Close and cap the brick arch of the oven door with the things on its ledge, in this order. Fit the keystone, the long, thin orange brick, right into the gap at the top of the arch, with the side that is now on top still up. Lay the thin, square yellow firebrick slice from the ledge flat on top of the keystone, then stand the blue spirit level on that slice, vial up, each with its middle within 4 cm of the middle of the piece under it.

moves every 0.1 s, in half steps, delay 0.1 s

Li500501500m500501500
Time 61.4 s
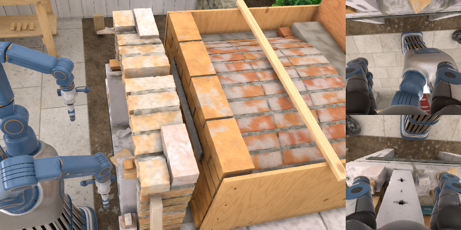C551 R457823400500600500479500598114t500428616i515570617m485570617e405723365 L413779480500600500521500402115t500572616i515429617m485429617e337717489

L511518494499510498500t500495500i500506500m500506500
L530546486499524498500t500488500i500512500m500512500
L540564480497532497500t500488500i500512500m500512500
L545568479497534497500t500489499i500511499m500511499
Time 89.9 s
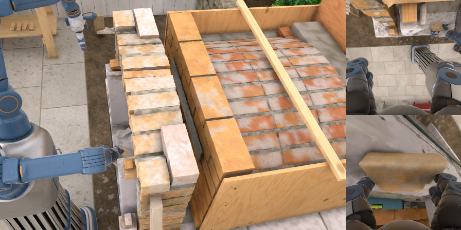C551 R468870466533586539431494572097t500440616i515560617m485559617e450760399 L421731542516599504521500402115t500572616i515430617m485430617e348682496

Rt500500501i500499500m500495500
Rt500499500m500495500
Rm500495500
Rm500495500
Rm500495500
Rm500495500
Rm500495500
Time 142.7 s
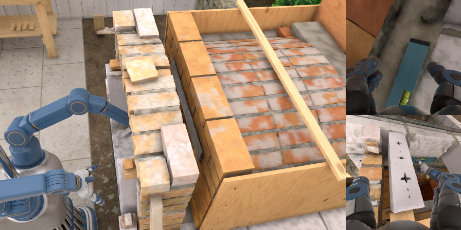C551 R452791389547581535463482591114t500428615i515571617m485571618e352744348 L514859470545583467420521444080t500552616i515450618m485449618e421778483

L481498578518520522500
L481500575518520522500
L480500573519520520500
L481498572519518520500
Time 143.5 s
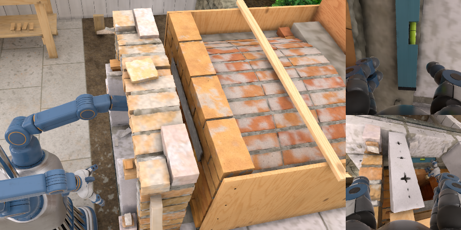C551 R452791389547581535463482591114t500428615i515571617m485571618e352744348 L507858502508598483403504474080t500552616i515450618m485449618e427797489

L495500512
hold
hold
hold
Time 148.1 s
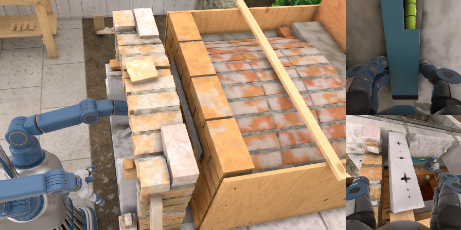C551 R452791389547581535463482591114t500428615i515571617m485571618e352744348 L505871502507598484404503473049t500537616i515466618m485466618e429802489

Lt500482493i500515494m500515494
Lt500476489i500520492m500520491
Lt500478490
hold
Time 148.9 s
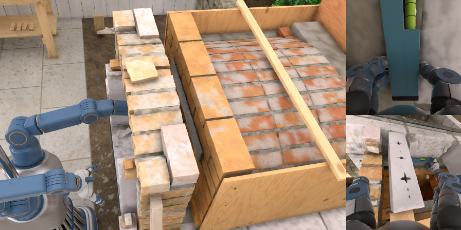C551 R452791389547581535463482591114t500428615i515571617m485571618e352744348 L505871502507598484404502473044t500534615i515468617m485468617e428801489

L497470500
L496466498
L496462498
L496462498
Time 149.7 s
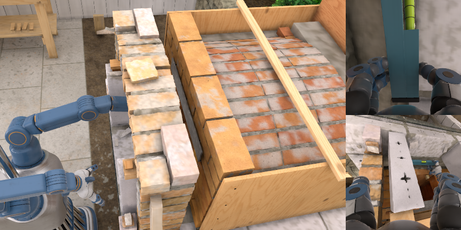C551 R452791389547581535463482591114t500428615i515571617m485571618e352744348 L504861502507599484404502473044t500534615i514468617m485468616e427795489

L442476480497504500500
L429466476497506500500
L427468474498506501500e452410485
L429472476500504500500
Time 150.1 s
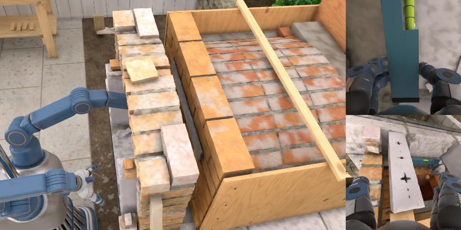C551 R452790389547581535463482591114t500428615i515571617m485571618e352744348 L490856497506598483403502476044t500534615i514468617m485468616e418774487

L429472476500504500500
L429468476498506501500
L427464477
L428460479498502501500
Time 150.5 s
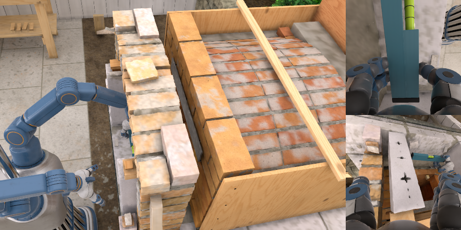C551 R452791389547581535463482591114t500428615i515571617m485571618e352743348 L475849492506598483402502479044t500534615i514468617m485468616e405759485

L431456479498502501500
L431454479
L429450480
L431448482
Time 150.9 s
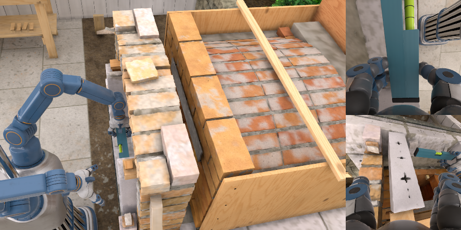C551 R452791389547581535463482591114t500428615i515571617m485571618e352743348 L459840487506598483402502480044t500534615i514468617m485468616e390747486

L435446481
L445442483
L456436487i502519492m501518494
L465428492
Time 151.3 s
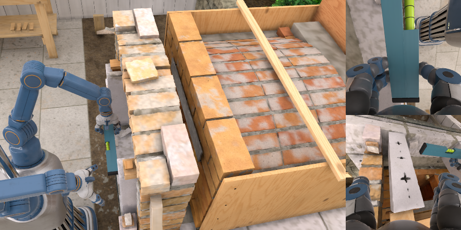C551 R452791389547581535463482591114t500428615i515571617m485571618e352743348 L448829484506598483402502480044t500534615i514468617m485468616e373741488

L476422493
L489418496
L496414498
L500412500
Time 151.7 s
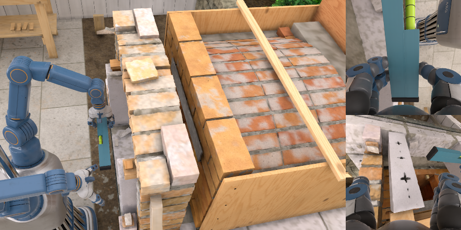C551 R452791389547581535463482591114t500428615i515571617m485571618e352743348 L443809483505598483402502480044t500534615i515468617m485468617e364740490

L500412500
L500412500
L500410500
L502410499
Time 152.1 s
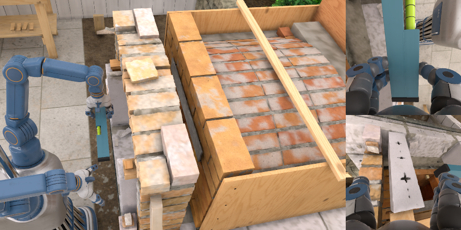C551 R452791389547581535463482591114t500428615i515571617m485571618e352743348 L443792483505598483402502480044t500534615i515468617m485468617e363739490

L502412499
L500414500
L499414498
L499412498
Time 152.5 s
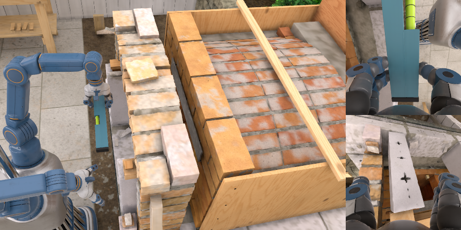C551 R452791389547581535463482591114t500428615i515571617m485571618e352743348 L443770483505598483402502480044t500534615i515468617m485468617e366739488

L500416500
L500448500
L500482500
hold
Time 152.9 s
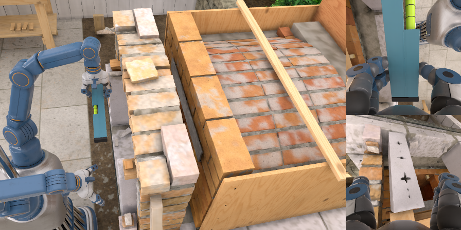C551 R452791389547581535463482591114t500428615i515571617m485571618e352743348 L443759482505598483402502480044t500534615i515468617m485468617e372740485

hold
hold
R500496500 L499494498
R500486500e500488500 L500486500e499486493
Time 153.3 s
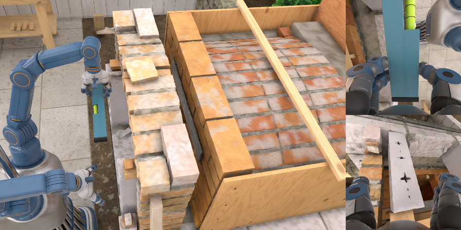C551 R452790389547581535463482591114t500428615i515571617m485571618e352743348 L443758483505598483402502480044t500534615i515468617m485468617e372740485

R499476498e500476500 L500476500e499474493
R499468498e500466500 L499466498e499466498
R497460500e500462500 L497460500e501462502
R498450501e500460500 L498452501e504460499
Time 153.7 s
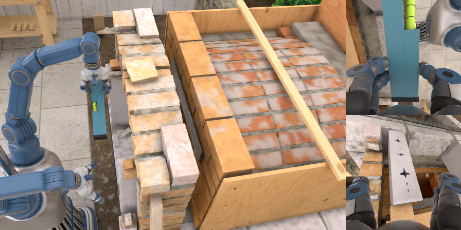C551 R452782389547581535463482591114t500428615i515571617m485571618e352737348 L443750482505598483402502480044t500534615i515468617m485468617e372733484

R500450500e500460500 L498450501e506460498
R500454500e500460500 L500452500e504462499
R500458500e500460500 L500456500e503462500
R500462500e500460500 L500462500e498460501
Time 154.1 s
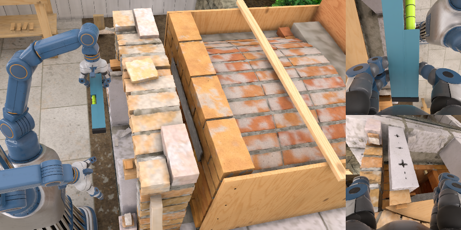C551 R452773389547581535463482591114t500428615i515571617m485571618e352728348 L443741483505598483402502480044t500534615i515468617m485468617e373724484

R498462501e500460500 L500460500e498460501
R498460501e500460500 L497456500e500460500
R499460498e500460500 L497458500e498460501
R499458498e500460500 L499458498e500460500
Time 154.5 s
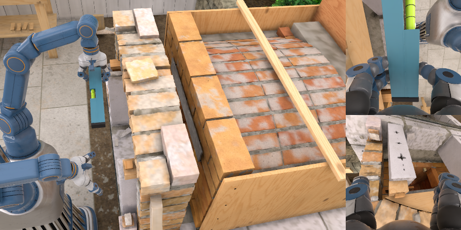C551 R452764389547581535463482591114t500428615i515571617m485571618e352719348 L443732483505598483402502480044t500534615i515468617m485468617e373715484

R500460500e500460500 L500460500e500460500
R500462500e500460500 L500462500e498460501
R500460500e500460500 L500460500e498460501
R497458500e500460500 L498456501e501460502
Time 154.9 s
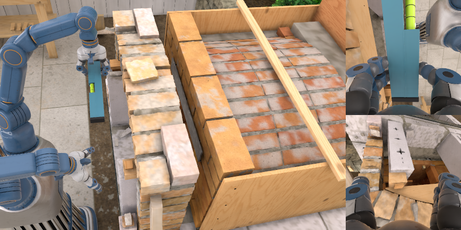C551 R452754389547581535463482591114t500428615i515571617m485571618e352710348 L443722483505598483402502480044t500534615i515468617m485468617e373706484

R497458500e500460500 L497456500e501460502
R500462500e500460500 L499460498e498460501
R500460500e500460500 L500460500e500460500
R500460500e500460500 L500460500e500460500
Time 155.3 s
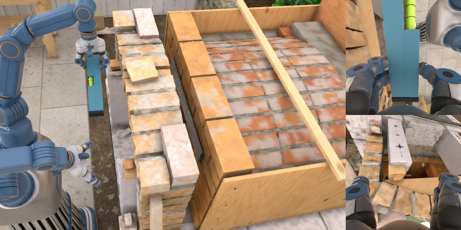C551 R452745389547581535463482591114t500428615i515571617m485571618e352701348 L443713483505598483402502480044t500534615i515468617m485468617e373698484

R500460500e500460500 L499460498e498460501
R499460498e500460500 L497458500e498460501
R497458500e500460500 L498456501e500460500
R498460501e500460500 L500458500t500479491i500519492e500460500
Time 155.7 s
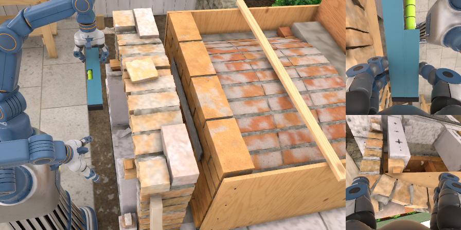C551 R452736389547581535463482591114t500428615i515571617m485571618e352692348 L443704483505598483402502480044t500534615i515468617m485468617e373689484

R500466500e500460500 L500466500e495458504
R500476500e500462500 L500476500e491462505
R500486500e500478500 L500484500e494476502
L497492500
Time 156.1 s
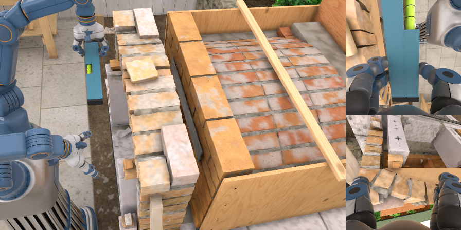C551 R452732389547581535463482591114t500428615i515571617m485571618e352685348 L443700483505598483402502480044t500534615i515468617m485468617e372681484

hold
hold
hold
L503498497494486505500
R497498500 L509498495490472510500
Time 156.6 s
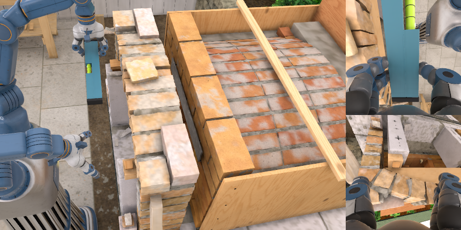C551 R452732389547581535463482591114t500428615i515571617m485571618e352685348 L443700482505598483402501479044t500534615i515468617m485468617e373681484

L513498494490468513500
L513498494490468513500
L513498494490468513500
L511498494490470513500
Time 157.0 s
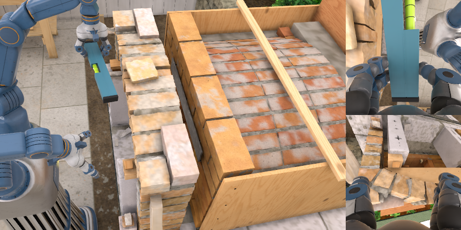C551 R452732389547581535463482591114t500428615i515571617m485571618e352685348 L447700481499597476412488453044t500534615i515468617m485468617e379683482

L507498496492476509500
L506500498492482506500
L505502496492484506500e509510524
L505500496494484505500e506514542
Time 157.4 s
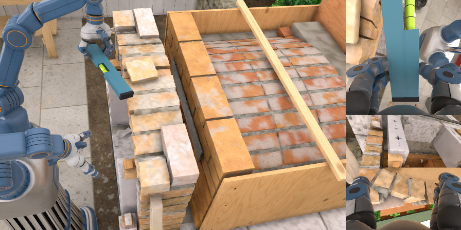C551 R452732389547581535463482591114t500428615i515571617m485571618e352685348 L448700480497596471421480442044t500534615i515468617m485468617e383685484

L506496498491480505500e507516546
L507496496486474509500e510514538
L509498495483470511500e513514531
L511498494483472511500e513516525
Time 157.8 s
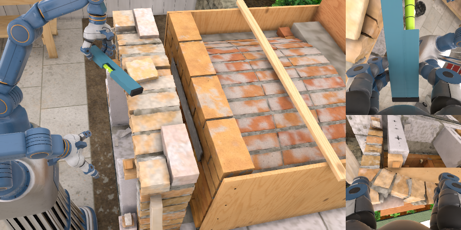C551 R452732389547581535463482591114t500428615i515571617m485571618e352685348 L450700480497593463434471431044t500534615i515468617m485468617e385689492

L511496494483472511500e512514518
L511496494480472511500e504508515
L510498497479472509500
L510498497479472509500
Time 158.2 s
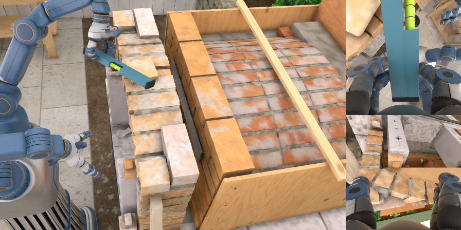C551 R452732389547581535463482591114t500428615i515571617m485571618e352685348 L453700479498587451454455423044t500534615i514468617m485468617e387691496

L509498495478472508500
L509500495478474508500
L509498495478474508500m502518493
L510498497477474506500
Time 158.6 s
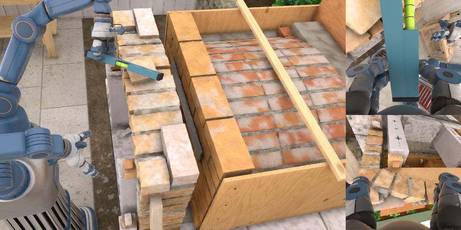C551 R452732389547581535463482591114t500428615i515571617m485571618e352685348 L455700478504577436476438425044t500534615i514468617m485468617e384690498

L510498497475476505500
L509498495473478504500
L509500495471480503500
L510498497473480502500
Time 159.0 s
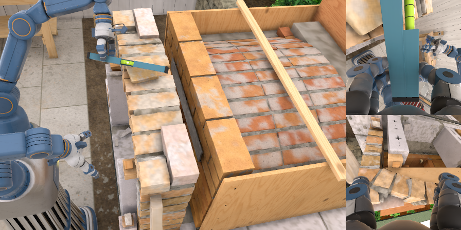C551 R452732389547581535463482591114t500428615i515571617m485571618e352685348 L458701477513563423492424436044t500534615i514468617m485468617e378689501

L510498497473480502500
L509500495470482501500
L511500494467484498500
L511500494469484497500
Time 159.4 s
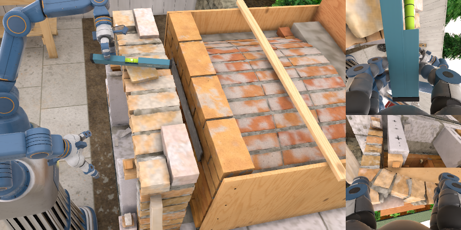C551 R452732389547581535463482591114t500428615i515571617m485571618e352685348 L460701476523547415500412452044t500534615i514468617m485468617e373688503

L511500494469484497500
L511498494467484498500
L511498494467484498500
L509500495469484497500
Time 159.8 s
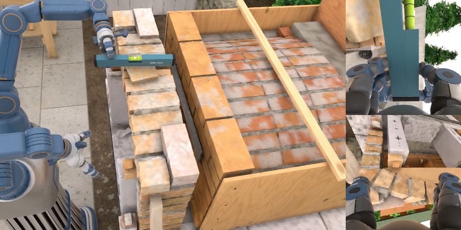C551 R452732389547581535463482591114t500428615i515571617m485571618e352685348 L463701474535522409504403478044t500534615i514468617m485468617e369687504

L506500498480488498500i502520491
L502500499493496498500
hold
L499498498502500499500
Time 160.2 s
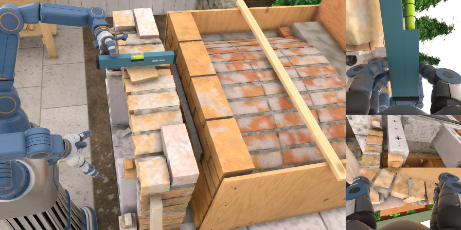C551 R452732389547581535463482591114t500428615i515571617m485571618e352685348 L464701474540513409504401487044t500534615i515468617m485468617e368687504

hold
L498500501
L498508501
L497516500
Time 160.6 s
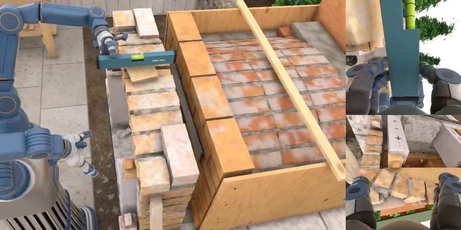C551 R452732389547581535463482591114t500428615i515571617m485571618e352685348 L464702474540514410504401487044t500534615i515468617m485468617e367687504

L499518498
L500516500
L500512500
L500510500
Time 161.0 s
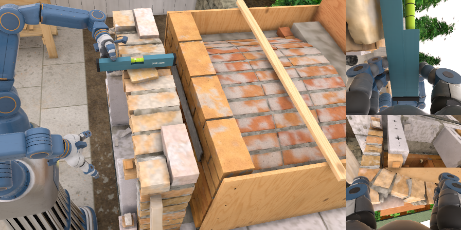C551 R452732389547581535463482591114t500428615i515571617m485571618e352685348 L464706474540514409505401487044t500534615i515468617m485468617e368687504

L498506501
L497502500t500483494i501516494m502515495
Lt500493498i500506498m500506498
Lt500501500i499500500m499500500
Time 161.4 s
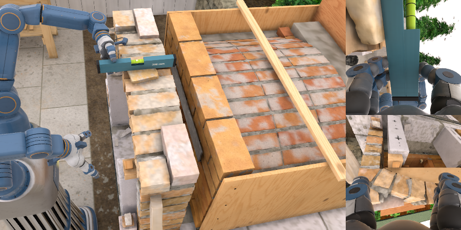C551 R452732389547581535463482591114t500428615i515571617m485571618e352685348 L464707474540514409504401487045t500535615i515468617m486468617e368687504

L500500500t500501500i500499500m499499500
Lt500502500i500498500m500499500
Lt500502500i500498500m500498500
Lt500505500i500494500m500494500
Lt500512501i500487500m500487500
Lt500516501i500483500m500482500
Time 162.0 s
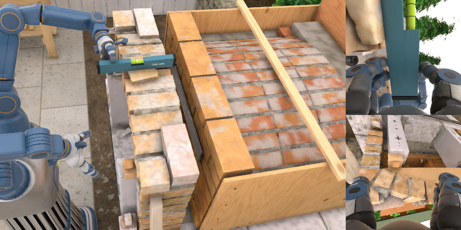C551 R452732389547581535463482591114t500428615i515571617m485571618e352685348 L464707474540514410504401487061t500543616i515460617m485460618e368687504

Li500485500
Lt500509500
hold
hold
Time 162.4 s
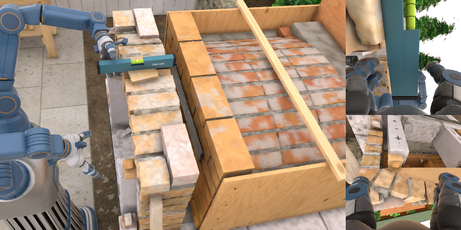C551 R452732389547581535463482591114t500428615i515571617m485571618e352685348 L464707474540514410504401487084t500554616i515448617m485447617e368687504

hold
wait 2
L488496520
L479494541t500503500i500497500m500497500
L474492547t500509500i500491500m500492500
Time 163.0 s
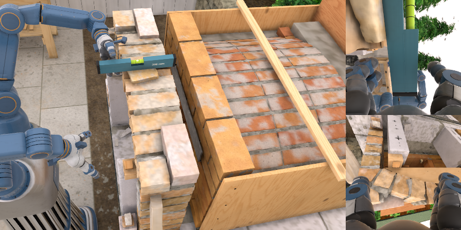C551 R452732389547581535463482591114t500428615i515571617m485571618e352685348 L461706479540514410504401486086t500555616i515447617m485446617e367687505

L471492544t500514500i500486500m500488500
L468492537t500514500i500485500m500486500
L462490526
L458490521i500494500
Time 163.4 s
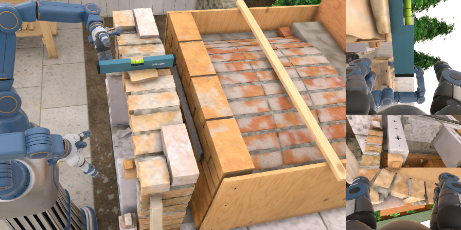C551 R452732389547581535463482591114t500428615i515571617m485571618e352685348 L455705487540514410504401487114t500569616i515432617m485433618e363686504

L455490521t500503499m500496500
L454492522
L455490521
L455490521
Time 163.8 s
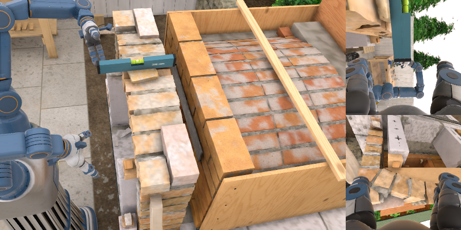C551 R452732389547581535463482591114t500428615i515571617m485571618e352685348 L445703491541514410504401487115t500572616i515429618m485429617e356685502

L458492519
L475494510
hold
hold
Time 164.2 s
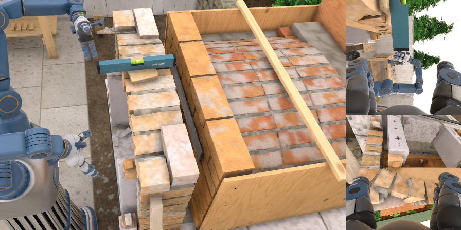C551 R451732389547581535463482591114t500428615i515571617m485571618e352685348 L439701494540514410504401486115t500572615i515430618m485429617e353684501

hold
hold
hold
hold
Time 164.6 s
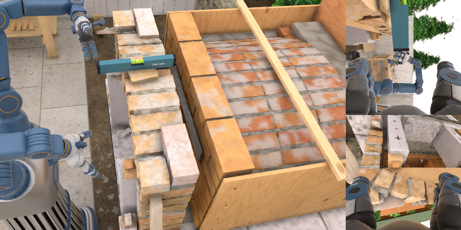C551 R452732389547581535463482591114t500428615i515571617m485571618e352685348 L439702494540514410504401487115t500572615i515430618m485429618e353684501

hold
hold
hold
hold
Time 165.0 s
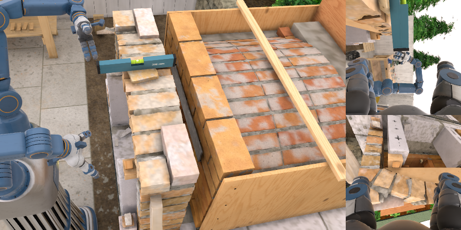C551 R452732389547581535463482591114t500428615i515571617m485571618e352685348 L439702494540514410504401486115t500572615i515430618m485429618e353684501

hold
L498500501
hold
hold
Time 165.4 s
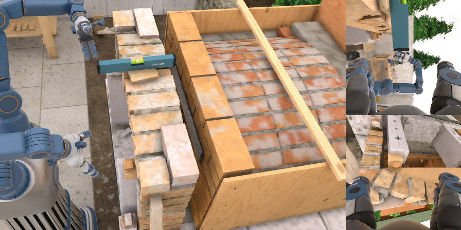C551 R452732389547581535463482591114t500428615i515571617m485571618e352685348 L439702494540514410504401486115t500572615i515430618m485429618e353684501

done
